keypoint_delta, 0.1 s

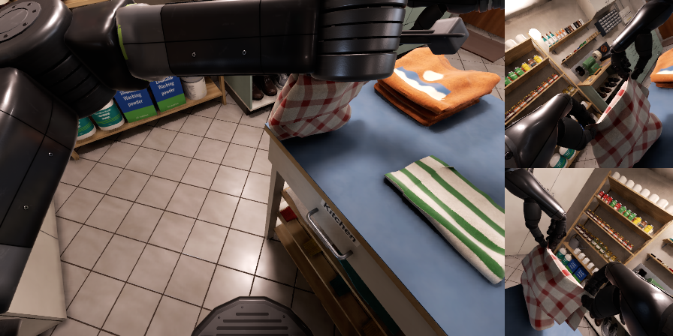R 244 233 456, -31 93 21, -77 -37 52, 1, tips 16 41 123, 20 56 125, 4 58 125, -12 53 122, -28 55 109. L 100 234 381, 0 91 40, 0 40 -91, 1, tips 15 -40 123, 21 -56 126, 4 -57 125, -13 -51 122, -28 -53 110. Base. Head 0 49. Camera 1305, 0 81 58, 100 0 0

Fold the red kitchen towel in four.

R514497501496499503503502498t500507497i500494498m499498499r500500500l500500500 L515505500500499504500502496t501491497i500506497m500503499r500499500l500500500 B500500500 E500499
